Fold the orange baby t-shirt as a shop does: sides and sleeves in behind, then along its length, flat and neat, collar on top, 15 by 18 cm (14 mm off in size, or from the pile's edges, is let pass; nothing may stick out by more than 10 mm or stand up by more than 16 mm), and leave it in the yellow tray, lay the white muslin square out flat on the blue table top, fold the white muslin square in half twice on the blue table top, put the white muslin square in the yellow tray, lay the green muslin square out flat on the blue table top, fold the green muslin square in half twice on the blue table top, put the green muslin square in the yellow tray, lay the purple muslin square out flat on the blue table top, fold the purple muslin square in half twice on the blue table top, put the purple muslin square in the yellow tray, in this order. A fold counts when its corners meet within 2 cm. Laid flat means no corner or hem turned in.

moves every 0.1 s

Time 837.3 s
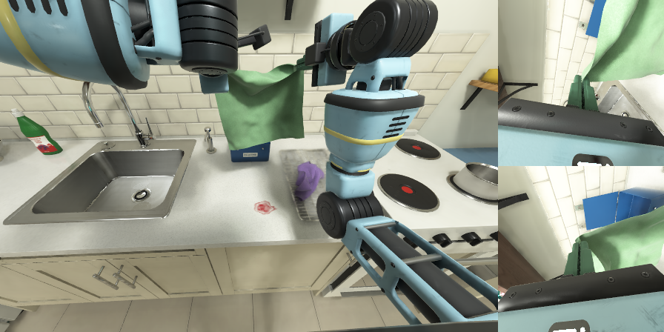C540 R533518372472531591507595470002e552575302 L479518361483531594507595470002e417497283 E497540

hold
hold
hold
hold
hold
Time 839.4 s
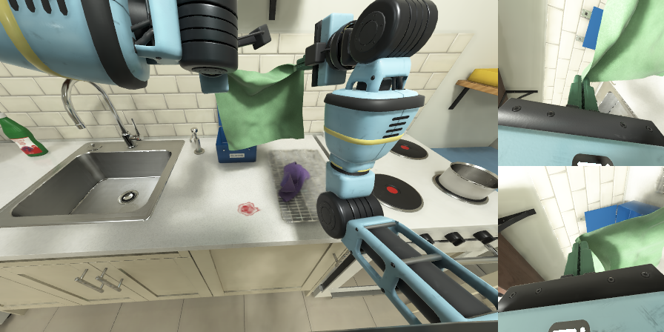C540 R533518372472531591507595470002e552576302 L479517361483531594507595470002e416497282 E497540

B501481498
B501480498
B501480498
B502478498
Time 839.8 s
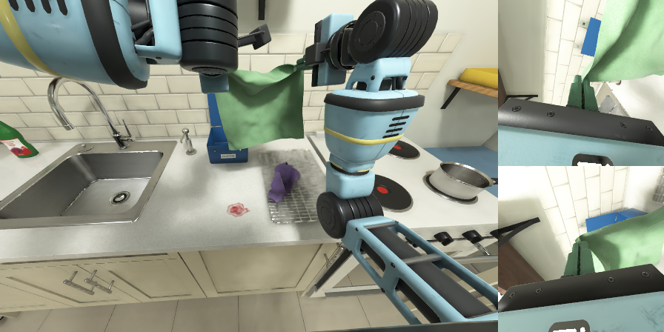C540 R533518372472531591507595470002e551575302 L479517361483531594507595470002e416497282 E497540

B502477498
B501476498
B501475498
B502474498
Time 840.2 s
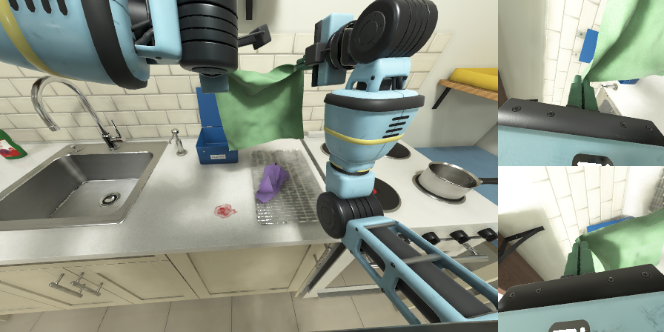C540 R533518372472531591507595470002e551576302 L479517361483531594507595470002e415497282 E497540

B502473497
B501472497
B501471497
B502471498
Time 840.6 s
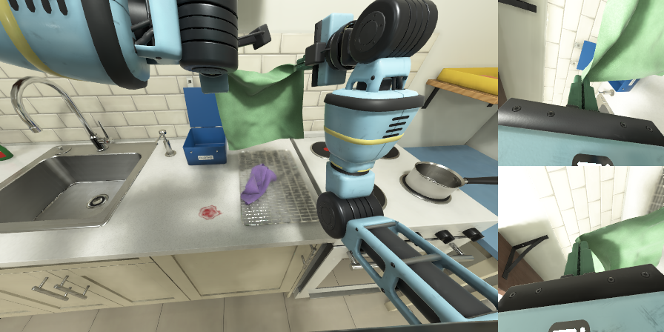C540 R533518372472531591507595470002e551576302 L479517361483531594507595470002e415497282 E497540

B502470497
B502469497
B502468497
B502467497
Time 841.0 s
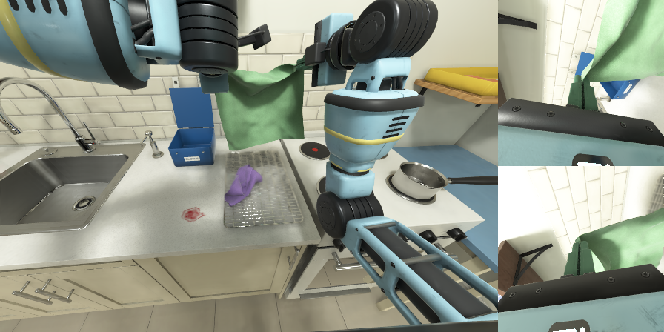C540 R533518372472531591507595470002e552575302 L479517361483531594507595470002e417497282 E497540

B502466497
B502465497
B502465497
B502464497
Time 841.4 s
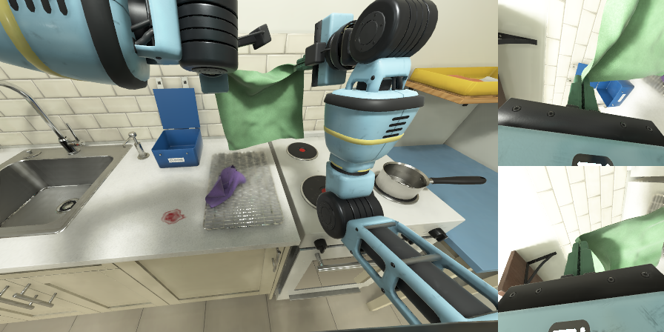C540 R533518372472531591507595470002e552575302 L479517361483531594507595470002e417497282 E497540

B502464496
B502463496
B502462496
B502462497
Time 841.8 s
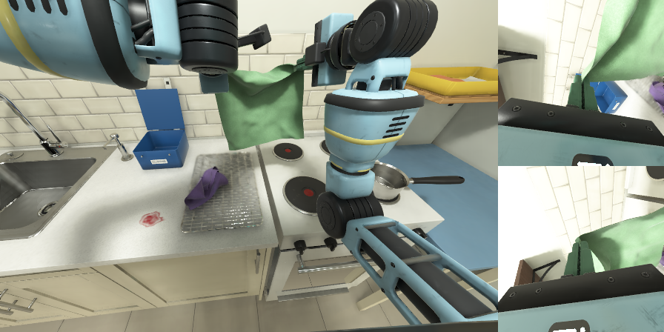C540 R533518372472531591507595470002e553575302 L479517361483531594507595470002e417497282 E497540

B502462497
B502461497
B503460496
B503460496
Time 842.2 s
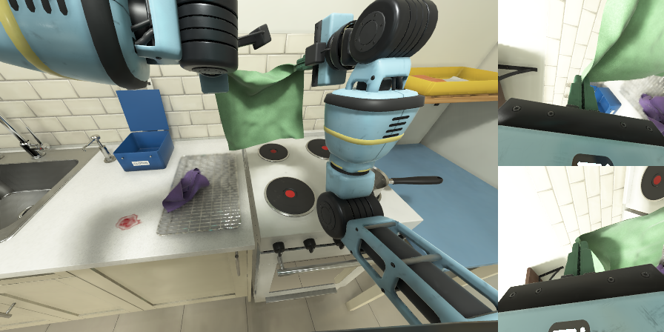C540 R533518372472531591507595470002e550576302 L479517361483531594507595470002e415497282 E497540

B502459496
B502459496
B502459496
B502459496
